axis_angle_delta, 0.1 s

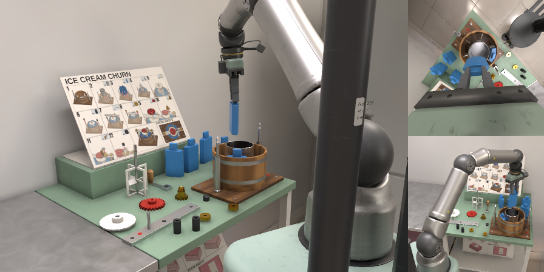R 650 -136 291, -2 -6 -100, -93 37 -1, 25. Base. Camera -409 505 512, 86 -43 -27, -45 -89 -1

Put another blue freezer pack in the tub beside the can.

position: -2.2 -0.9 0.1; rotation: 0.01 0.02 -1.00 17.9; gripper: 1.2
base: 0.0 0.0 0.0
